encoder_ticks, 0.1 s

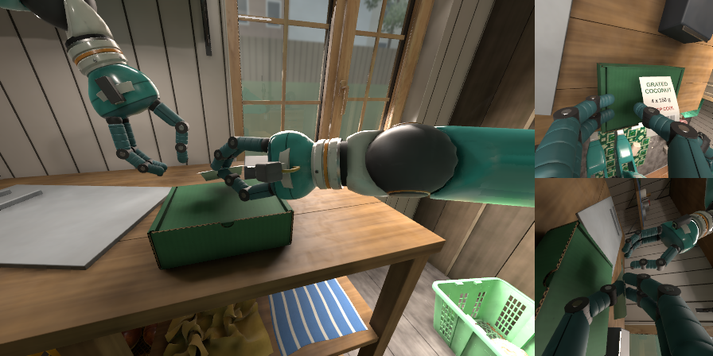R joints 48 55 -53 125 0 -23 66, 475 -4 142, 59 78 -19, 24 5 97, 0, tips 0 -6 144, 12 7 146, -12 6 146. L joints 105 59 -87 92 -68 62 -37, 529 93 146, 0 -36 -93, 6 -93 36, 26, tips 0 22 145, 12 -21 147, -12 -20 146. Torso joints 444. Base. Head -11 23. Camera 196 -18 241, 90 -18 -39, -20 -98 0
2589,2676,1447,3474,2052,1790,2795,0,0,-6,144,12,7,146,-12,6,146,3244,2721,1059,3097,1279,2751,1628,26,0,22,145,12,-21,147,-12,-20,146,444,0,0,2048,1919,2307

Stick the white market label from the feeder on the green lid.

2545,2647,1474,3461,2041,1803,2815,0,0,6,138,12,-3,141,-12,-3,142,3246,2710,1058,3092,1276,2749,1634,26,0,22,146,12,-21,147,-12,-21,147,444,0,0,2048,1919,2308
